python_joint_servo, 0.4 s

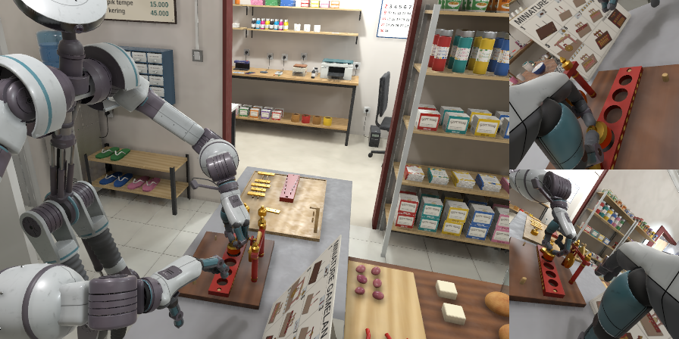R joints 22 50 -3 97 108 -66 -64, 620 -355 994, 22 43 -87, 37 79 49, 119, tips 21 -14 152, 30 130 154, 6 130 154. L joints 54 32 -60 113 35 -68 27, 605 -46 922, 4 -4 -100, -76 64 -6, 0, tips 24 -44 132, 27 -71 135, 9 -55 78. Torso joints 544. Base. Camera 909 -969 1620, -24 88 -41, 96 28 4
right.servo_j([0.385, 0.878, -0.044, 1.695, 1.889, -1.157, -1.117])
right.gripper.move(0.119)
right.move_thumb(0.021, -0.014, 0.152)
right.move_index(0.030, 0.130, 0.154)
right.move_middle(0.006, 0.130, 0.154)
left.servo_j([0.939, 0.554, -1.050, 1.979, 0.609, -1.180, 0.471])
left.gripper.move(0.000)
left.move_thumb(0.024, -0.044, 0.132)
left.move_index(0.027, -0.071, 0.135)
left.move_middle(0.009, -0.055, 0.078)
torso.move(0.544)
base.move(0.000, 0.000, 0.000)

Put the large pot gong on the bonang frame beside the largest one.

right.move_middle(0.006, 0.130, 0.155)
left.servo_j([0.929, 0.559, -1.051, 1.983, 0.590, -1.166, 0.472])
left.move_thumb(0.026, -0.052, 0.129)
left.move_index(0.028, -0.062, 0.131)
